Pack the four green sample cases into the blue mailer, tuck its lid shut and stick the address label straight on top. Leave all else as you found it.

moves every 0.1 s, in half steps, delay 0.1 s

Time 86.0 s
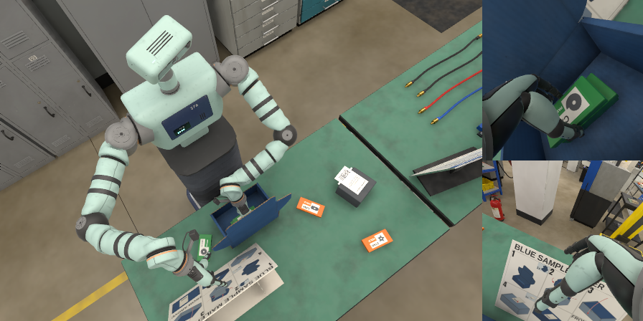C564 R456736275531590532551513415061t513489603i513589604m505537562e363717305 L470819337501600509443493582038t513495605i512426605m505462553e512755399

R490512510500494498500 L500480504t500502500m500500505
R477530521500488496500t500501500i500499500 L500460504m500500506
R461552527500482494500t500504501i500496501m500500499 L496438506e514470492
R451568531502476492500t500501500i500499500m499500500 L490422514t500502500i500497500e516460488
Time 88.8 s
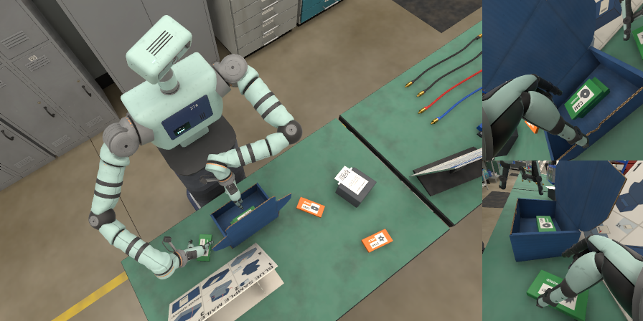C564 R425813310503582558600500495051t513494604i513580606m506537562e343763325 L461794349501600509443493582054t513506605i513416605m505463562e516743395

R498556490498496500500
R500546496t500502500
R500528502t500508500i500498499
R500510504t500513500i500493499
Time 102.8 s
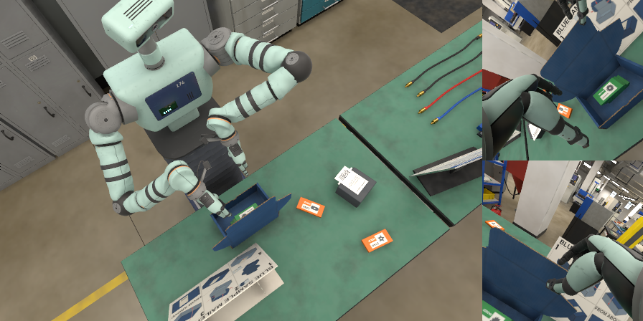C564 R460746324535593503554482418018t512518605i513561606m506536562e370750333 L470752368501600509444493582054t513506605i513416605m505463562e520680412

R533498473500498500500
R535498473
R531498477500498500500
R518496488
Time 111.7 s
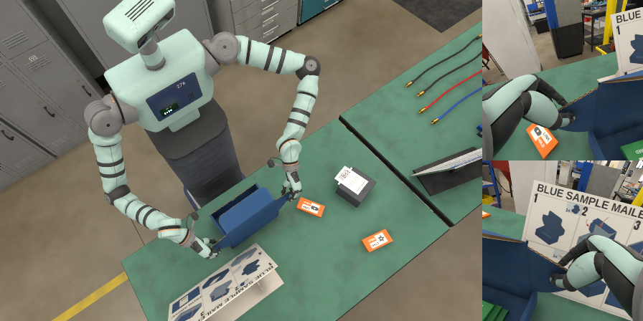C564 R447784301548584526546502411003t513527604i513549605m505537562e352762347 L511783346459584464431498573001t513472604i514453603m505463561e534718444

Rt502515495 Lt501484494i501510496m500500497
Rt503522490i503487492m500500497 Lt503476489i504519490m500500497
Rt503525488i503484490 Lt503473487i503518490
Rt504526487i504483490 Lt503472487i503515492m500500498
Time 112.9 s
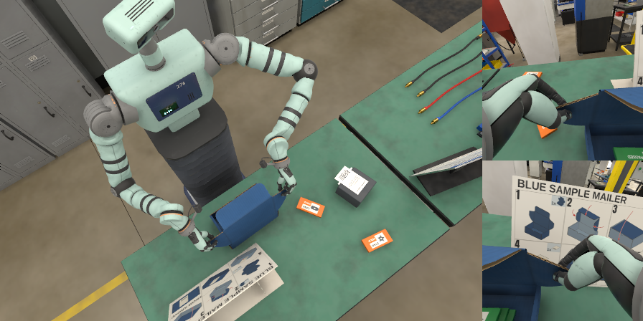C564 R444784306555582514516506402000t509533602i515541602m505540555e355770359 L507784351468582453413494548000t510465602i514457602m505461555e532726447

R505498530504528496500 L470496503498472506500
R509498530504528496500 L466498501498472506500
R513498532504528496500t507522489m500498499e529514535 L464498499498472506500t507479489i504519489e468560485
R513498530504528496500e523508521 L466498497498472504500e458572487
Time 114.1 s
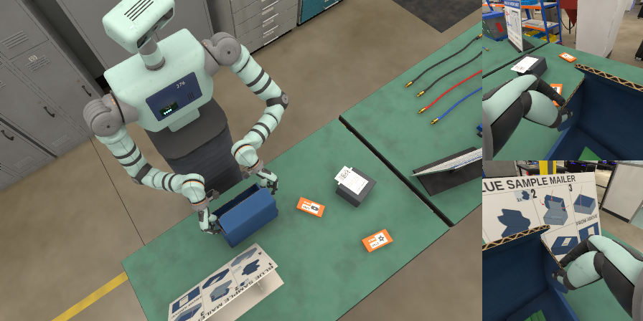C564 R449783317560578485461513409000t513533603i514545604m505538553e368774373 L495783350493579439401486493000t513465603i514454603m505462553e507758440

hold
Rt500517493i504482491 L492502496t499483492i503518492
R512500506504494498500t500506498i501493498e498496486 L490504492498504502500t500494498i501506498e496502500
R512502506504492498500t500499500i500501500e491494474 L492504492496508504500t500501500i500499500e496504504
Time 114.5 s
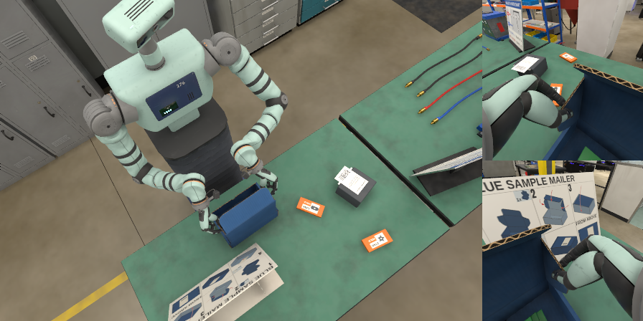C564 R449783317560579485460513409000t513533603i514545604m505538553e369774373 L495783349494579438401486493000t513466603i514453604m505462553e506759440

R502500498502486498500t500499500i500501500e475492463 L502502498498516502500t500501500e506500518
R490496486500478500500t499501499i500499499 L514498508500522500500t499500500e519494529
R481488479500472502500t499500500i500499500 L524488513502526498500t499500500i500501500e527486539
R475482479498468502500t499497500i500502500 L528482517502530496500t499503500i500498500e533478543
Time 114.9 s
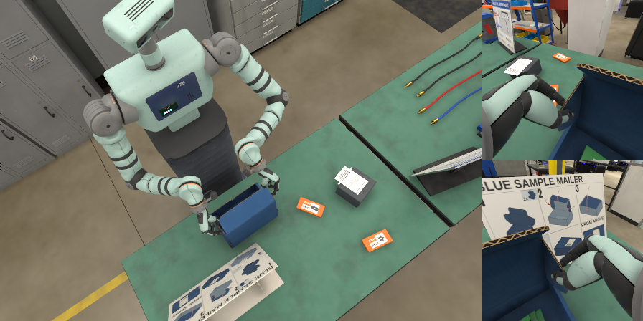C564 R448783316561579492471513405000t513532603i514547604m505538553e364773366 L496783350486578440401486504000t514467603i514451604m505462553e507759444

R471470481496466502500t500488501i500511501m500499503 L529470521502534494500t499513501i499489501m500501503e547462545
R469464481496464504500t500494501i500507501 L527464523502536494500t499507501i499492501m500502503
R471466481496462504500t500491501i499510501 L527464521500538494500t500510501i500490501m500500502
R477470481496462500500t500496501i499504501m500498504 L526468515500538496500t500504500i500496500m500500505
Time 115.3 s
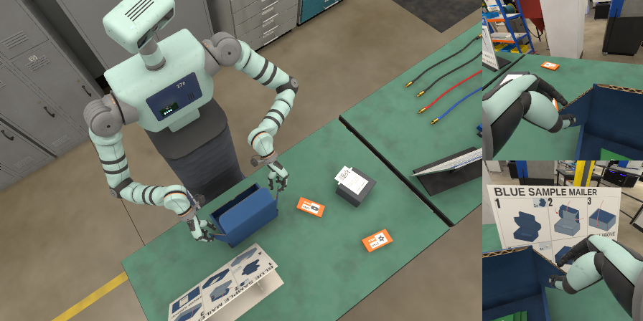C564 R442777311559581506496510401010t513524604i514555605m505537556e352768356 L503778354475580446405490529010t513475604i513443605m505464555e517752453

R483476478496462498500t500491500i499508500m500498504 L524476509498538496500t500509500i500492500m500500505
R489484478496462496500t500498500i500502500m500500505 L522486503496538498500t500504500i500497500m500500505
R497492480496462494500t500494500i500506500 L520492497494538498500t500508500i500492500m500500503
R502496482496464492500t500498500i500502500m500501503 L518496494492536500500t500504500i500497500
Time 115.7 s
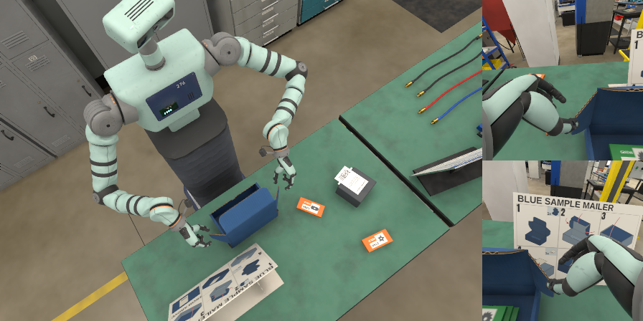C564 R439774307556580520525507403018t513518604i513562605m505536560e342760347 L507774356463580453417494556020t513482604i513436605m505463561e526740460

R504498484498464492500t500493500i500507500 L516498492490536500500t500508500i500493500m500500501
R504502482498464492500t500498500i500501500 L516500490490536500500t500504500i500498500
R506502482498464490500t500493500i500506500 L514502488490536500500t500506500i500496500
R506502482496464490500t500497500i500501500 L514502488490538500500t500503500i500499500
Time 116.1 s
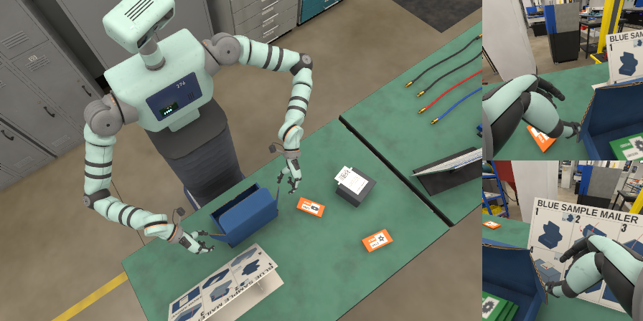C564 R440774304553578533551502414026t513513604i513567606m505536563e339753341 L510774353451577460436498577030t512489604i513430605m505463562e530732461

R506502482496464490500t500495500i500505500 L514502490490538500500t500503500i500498500
R506502482498464490500t500498500i500501500 L518502490492534500500
R506502482498464490500t500496500i500503500 L520502487492532500500t500502500i500498500
R506500484496466492500t500498500 L516500486490534498500i500499500
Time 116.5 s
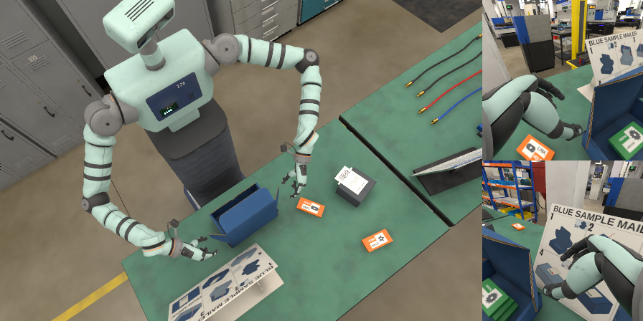C564 R442775299547575547574495433033t512508604i513570606m505536563e343748335 L514775350440575471461504592034t512492604i513428605m505463562e534722454

R506498490496472492500t500498500i500502500 L508498492490532500500i500499500
R506498494498478494500 L504498496492522500500
R502498498498488496500i500501500 L502498498496512500500t501501500
hold
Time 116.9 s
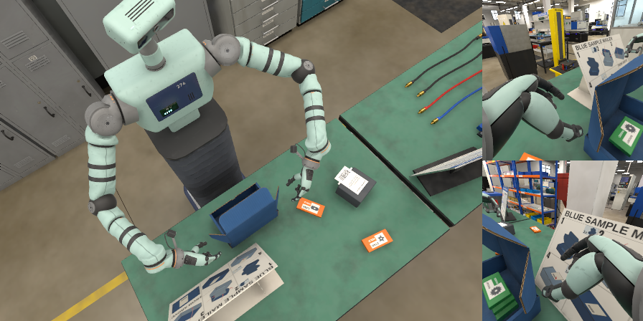C564 R443775297542574553584491446035t512506604i513572606m505536563e348748333 L516775349436573478477510597035t512493604i513428605m505463562e531730452

R496496502500500500500 L496498502t500501500
hold
hold
hold
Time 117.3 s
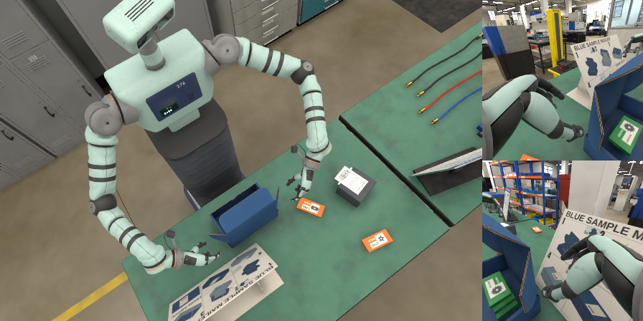C564 R443775297542574553584490447035t512506604i513572606m505536563e349748333 L516775349436573478478510597036t513494604i513428605m505463562e530730452

L500498502
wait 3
Rt500498500i501503500m500500502
Rt500493500i502508500m499503516
Rt500488500i504512499m498521535 L500498502
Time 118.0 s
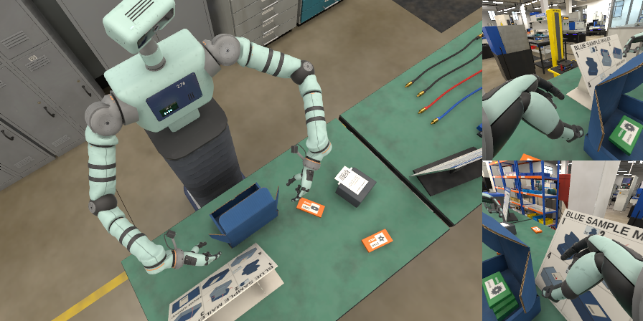C564 R443775297542574553584490447036t512506604i513573606m505536563e349748333 L516776349436573478478510597036t513494604i513428605m505463562e530730452

Rt501486499i504512499m498541539
Rt501489499m499549526
Ri502505499m500532508
Rm500518500
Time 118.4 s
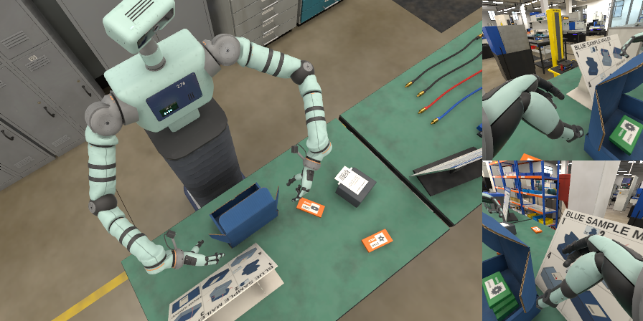C564 R443775297542574553584490447075t513492604i517587605m503571605e349748333 L516776349436573478478510597036t513494604i513428605m505463562e530731452

hold
L498496502
Lt500502501i500497501m500500503
Lt500506501i502492501m499499516
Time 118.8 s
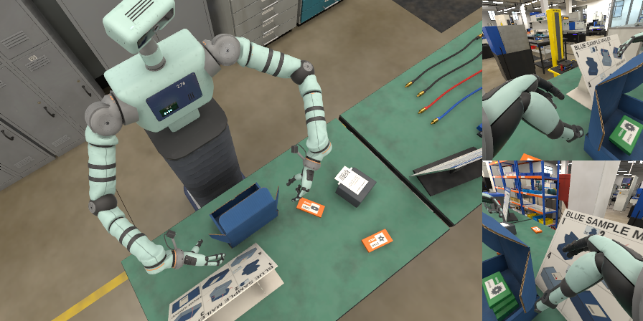C564 R443775297542574553584490447080t513489603i518589604m503589605e349748333 L516776349436573478478510597037t513495604i513427605m505463563e530731452

Lt500511500i503489500m498483534
Lt500513498i504490499m498455538
Lt500511498i503491498m499454526
Li502494499
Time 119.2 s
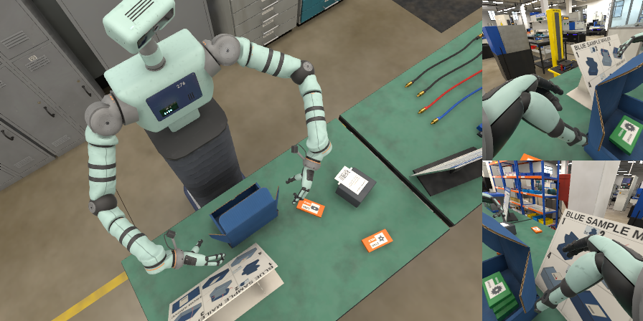C564 R443775297542574553584490447080t513489603i518589604m503589605e349748333 L516776349436573478478510597067t512506604i516415605m503438602e530730452

Lm500482501
hold
hold
hold
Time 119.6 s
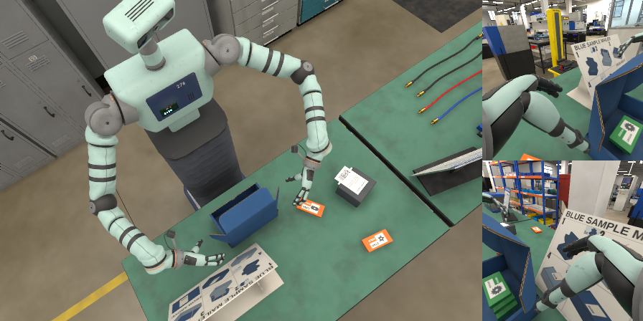C564 R443775297542574553584490447080t513489603i518589604m503589605e349748333 L516776349436573478478510597081t512511603i518411604m503411605e530731452

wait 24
R502504508t500504501i500496501m500499500 L490504500t500498501i500501501m500501500
R504512514t500507501i500493501m500495500 L484510498t500495502i500505502m500505500
R504516516500502500500t500508501i500492501 L482514498i500505501
R504516516t499507500i500494500m500493500 L482514498t500493501i500507501m500506500
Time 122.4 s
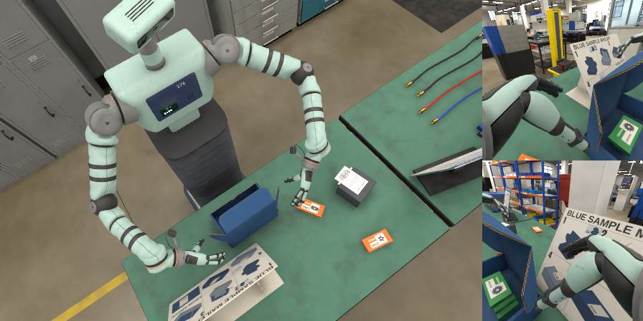C564 R444777298542574553584490447080t513493604i518585605m503588605e349749333 L515777348435573478478510597081t512509604i517413605m503412605e530731451

R504514516t499506500i500495500 L482512496498498498500t500494500i500506500m500505500
R504514518t499506500i500495500m500493500 L480512497t500493500i500506500m500507500
R509512520498502500500t500506500i500494500 L478510495t500494500i500503500m500505500
R513510520t500506500i500495500m500495500 L476508495i500503500m500505500
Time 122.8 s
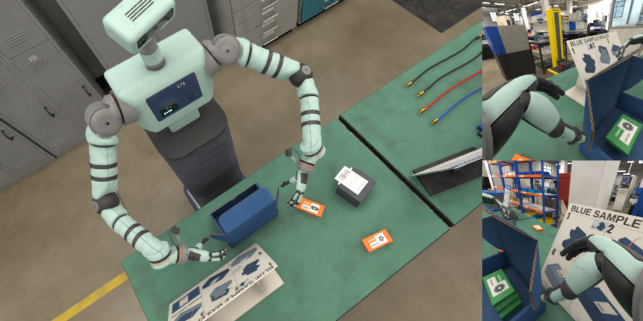C564 R445781302542574553584490446065t512501604i518578605m503580605e349751335 L511781347436574477477511597068t513501605i517421606m503419605e529733451

R515504522i500496500m500495500 L476504493t500496500i500503500m500505500
R517500522t500503500i500497500m500495500 L474500489t500496500m500505500
R519498523i500499500m500499500 L472498489t500496500i500503500m500505500
R521496523t501507500i500496500m500499500 L470498489t501496500i500503500
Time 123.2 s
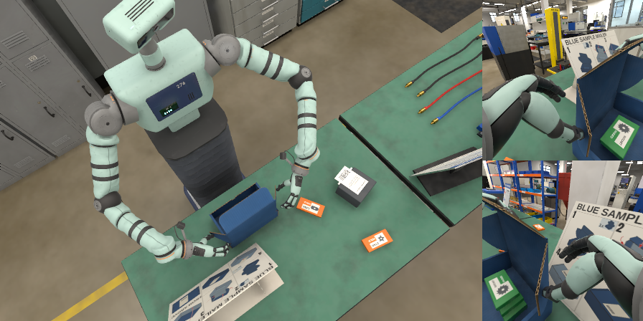C564 R449783306543574552583490445054t512506604i518572605m503574605e350753337 L506782345436573477477511597058t512496605i517425606m503426605e528734449

R521496523t502513500i500492500m500497500 L470496489
R519498523500500498500t502514499i500491499m500496499 L472496489t501496500i500503500m500502500
R515498526498500496500t501498500i500501500m500497500 L472498493498500498500t501497500i501500500e504490484
R509498528494500494500t501493500 L470498497496500496500t502487499i500506499m500505499
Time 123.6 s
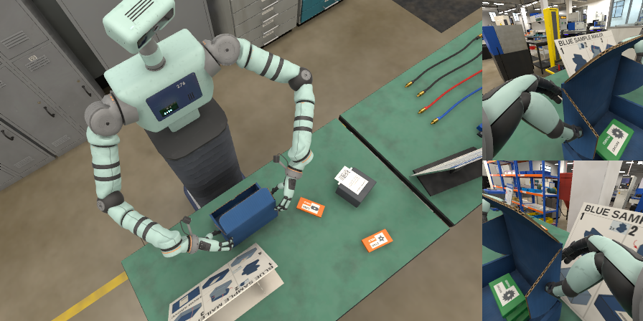C564 R453783310543574552583490445041t512515604i518565605m503571605e352754337 L500782343436574477477511597053t511494604i517428606m503429605e528733446

R495502532488500490500t502491500i500506500 L472502513488500490500t503477497i500513498m500508498
R483504534482500486500t503493500i500502500 L475504527482498486500t503475496i500515498m500508499
R477506537480502485500 L473506535480500485500t501506501i500497501m500497501
R475508537480502485500 L471508537478502487500t501515501m500494501
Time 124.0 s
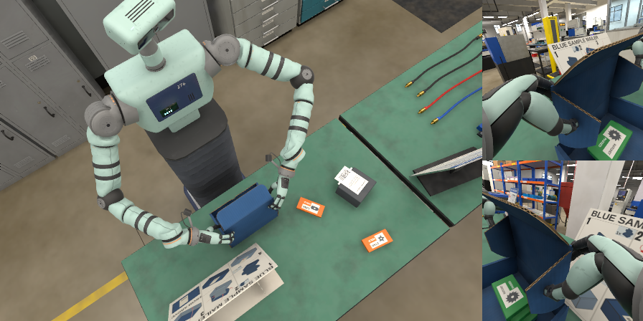C564 R453784316548575545582479447050t511507604i518570605m503570605e348758343 L494784344441575471478520595031t512479603i518435605m503436604e530731447

R477514533480500485500 L471514535478500487500t501518501i500493500
R479518531480500485500t502501501 L473518531480500485500t501512499i500496499
R479520531480500485500t502502501 L477520529480500485500m500499500
R481522529480500485500t502503501 L479522527478500485500t501504500
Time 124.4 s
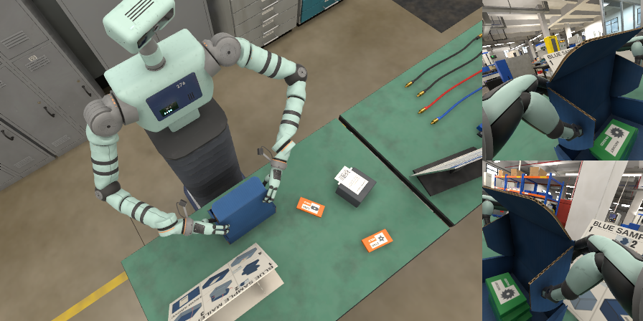C564 R449787323557576532578462451052t513505604i518570605m503570605e341764353 L489786351449576459482538591053t512495604i518428605m503431605e524742459

R481526527480498485500t500505500i500496500m500499500 L481526527478498485500t501494501i500503500m500501500
R483528526480498485500t500512499i500492500m500496500 L481528527480498485500t501489501i500506501m500502500
R485530524480500487500t500519498i499486499m500494499 L483530524480500485500t501488500
R485532522480500487500t501520497i499485499m500494499 L485532522480500485500t500491500i500507500m500502500
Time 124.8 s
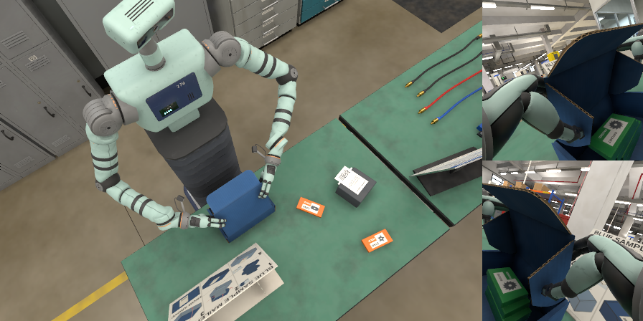C564 R445792328565573521574446459049t513509605i518571605m503569605e337768364 L486792357458573446487554583053t513495605i518427605m503431605e516752467

R487534520482500484500t501513498m500495499 L487534520480500487500t500493500i500507500m500503500
R488534518482500486500t501505499i500490499m500495500 L488532516482500486500t501493500i500507500m500503500
R492522510488500492500t501499500i500493499m500497500 L492520508490500490500t502493499i500506499m500504499
Rt501497501i500496500m500499501 Lt502492499i499506499m500504499
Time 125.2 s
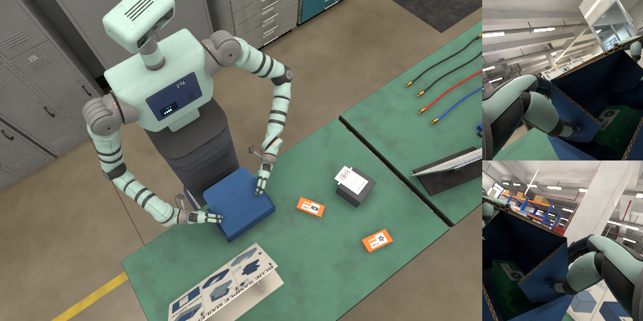C564 R442799332573568510567433468029t512522603i518564605m503562604e339773378 L483799361465568435494567574042t512488605i518433606m503434605e512756470

Rt502497501m500501501 Lt502495499m500503500
Rt502497501i500498500 Lt501498500i500503500
R500500502i500499500 Lt501499500i500502500
Rt502497500 L500498502t501499500i500501500
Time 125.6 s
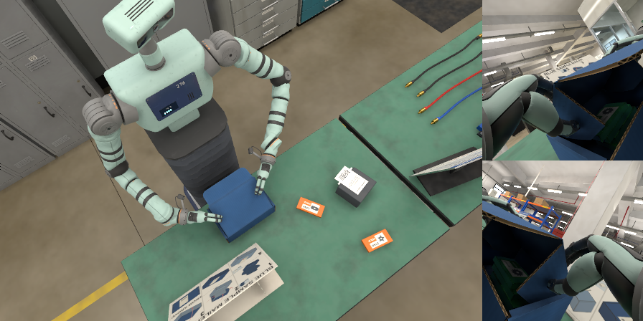C564 R442800332573567508566432469032t511518604i518563605m503562605e340774380 L483800361466568434495568573037t512485604i517435605m504437605e511756470

Lt501499500m500499500
Ri500499500 Lt501500500i499500500
R498490498506500502500t501500500i500499500 L502488502504500504500i500501500
R496478494512500508500t500500501i500501500m500501500 L508476504510500510500t500501500i501500500
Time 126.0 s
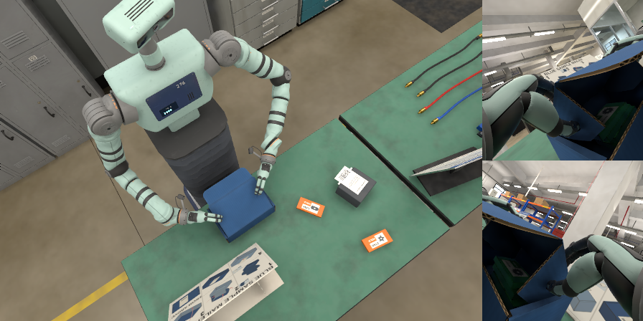C564 R442800332573568509566432469034t511516604i518563606m503562605e340774380 L483800361466568434495568573038t512487604i518435605m504436605e511756471

R492470492514500512500t500499500i500502500m500502500 L512470504514498512500i501499500m500499500
R492468488516500512500t501500500i500501500m500501500 L514468504514498512500m500499500
R493466480518500510500t501499500m500501500 L520466501514500512500t501500500
R495464472516500510500t500499500i500501500m500501500 L526462495514500512500t501501500i500499500m500499500
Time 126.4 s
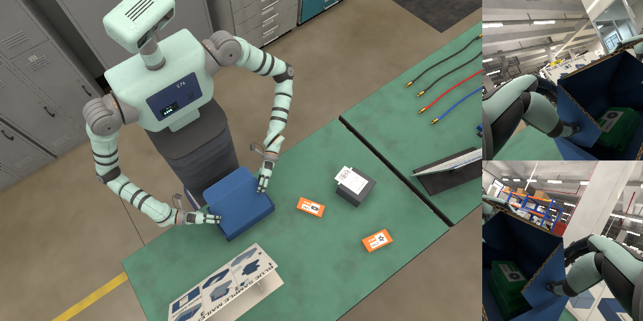C564 R440795331568571516571441462037t511515604i518566606m503564606e334769370 L486795362462571441489560579041t511488604i518434605m503436605e515753472

R495464466514500512500t500493500i500506500m500507500 L534462491516500512500t501507500i499494500m500493500
R497462462514500512500t501497500i500502500m500505500 L538464489516502512500t501503500i499499500m500495500
R499452466516502512500t501494500i500504500m500505500 L536478485516504512500t500505500i500495500m500494500
R499440476518504514500t501498500i500500499m500501500e495462448 L537498481516506512500t500501500i500499500m500499500
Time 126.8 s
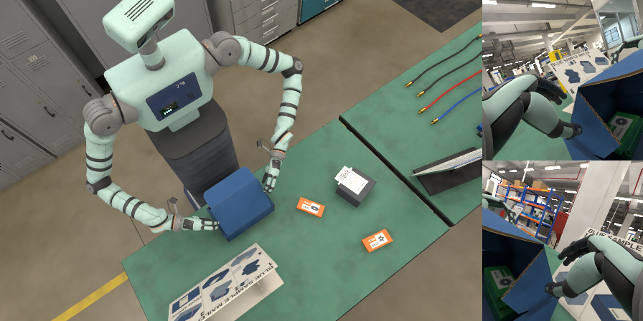C564 R439786323561575526576453455045t512511604i518569606m503569606e331760354 L493787360454574451485547587049t512492604i517431605m503430605e527737465

R498436494516506514500t501493500i500506500m500505500 L537520479514508510500t500506500i500493500m500494500
R500438510514508512500t500499500i499500500m500500499 L531542477512514508500t500504500i500496500m500498500
R505446522512510512500t500494500i500505500m500505500 L523552471514520504500t500505500i500494500m500494500
R509454526512510514500t500499500i500500499m500501500 L521548465518526502500i500497500m500499500
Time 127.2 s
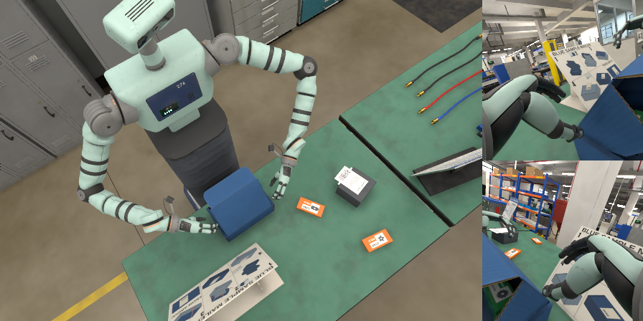C564 R440774322555577532577467446052t513507604i518572606m503571605e329754347 L500794354445575463489538592058t512496604i518425605m503426605e532722442

R515462530514510516500t500497500i500503500m500504500 L513538462522530501500t500505500i500494500m500494500
R523468531514512516500t500499500i500501500m500501500 L505528456526532501500t500510500i500490500m500489500
R531480537514514518500 L493518460524530501500t500510499i500493500m500489500
R539490543517514522500t500501500i500499500m500499500 L483508470522522501500i500495499
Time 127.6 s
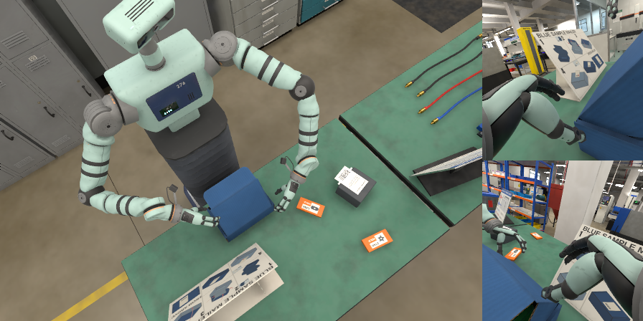C564 R443767327550579535576480438057t512505604i518575605m503574605e333754344 L502802347438577485507524597071t512502605i518418605m503420605e525719421

R549498549519516525500t500504500i500498500 L486502484514512500500m500497500
R560508556519518527500t500501500i500499500e596516489 L494498496
R568514562521518529500i500499500m500499500 L498496502500500500500i500499500
R574516564521520531500
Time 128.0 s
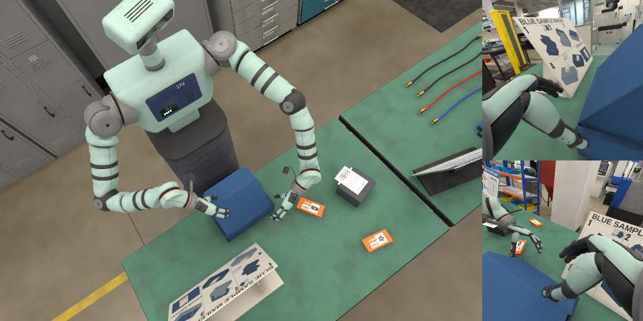C564 R453768337540582540569502428054t513507604i518573605m503574605e350757341 L500803343437578501518514597081t512509604i518413605m503413605e518720411

R564512556517518530500
R545504543515514522500 L498498502
R523498525508508512500
R504496510
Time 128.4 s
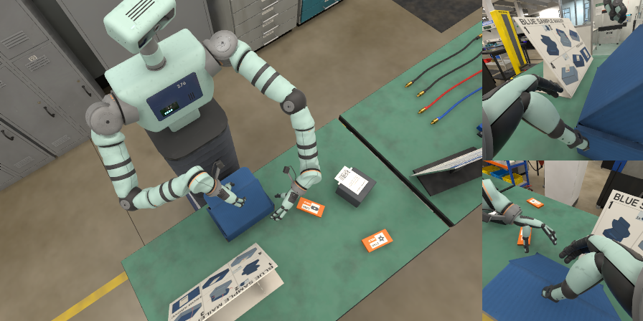C564 R467771349529583548556526421054t512506604i518573605m503573605e372756340 L500803343437577501518514597081t512509603i518412605m503413605e518720411

hold
R496496500500500500500
hold
hold
